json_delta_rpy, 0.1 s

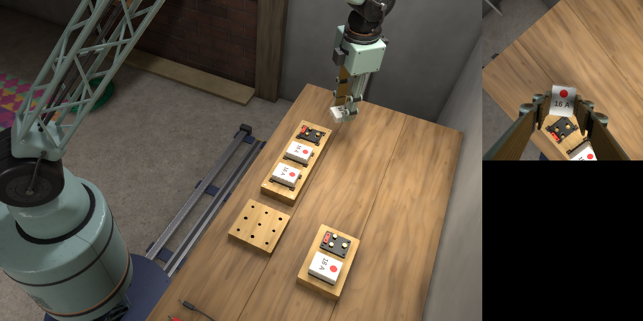R 680 -535 118, 1 -1 -100, -73 -68 0, 49. Base. Camera -238 -691 886, 58 32 -75, 48 -88 0

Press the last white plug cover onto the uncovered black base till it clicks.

{"arm": {"position": {"x": -14.5, "y": 11.8, "z": -2.0}, "rotation": {"roll": 0.1, "pitch": 0.0, "yaw": -7.9}, "grip": 0.22}}
